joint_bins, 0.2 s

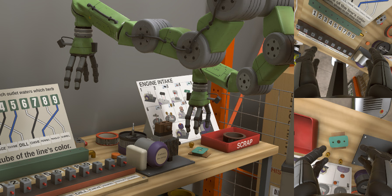R joints 34 -29 60 67 136 123 17, 364 -394 119, -2 -1 -100, 6 100 -1, 85, tips 19 -50 147, 18 51 147, -18 50 147, -18 -50 147. L joints -15 34 51 25 125 142 -122, 628 50 332, 0 0 -100, 14 -99 0, 126, tips 18 74 147, 18 -74 147, -18 -74 147, -18 74 147. Torso joints 848. Base. Camera -265 1408 635, 42 -88 -21, -90 -44 5

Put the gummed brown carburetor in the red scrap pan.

113 117 150 136 108 159 134 167 128 127 128 128 127 128 128 126 128 128 130 128 128 128 128 128 128 128 128 255 128 128 128 128 128 128 128 128 128 128 128 128 128 128 128 128
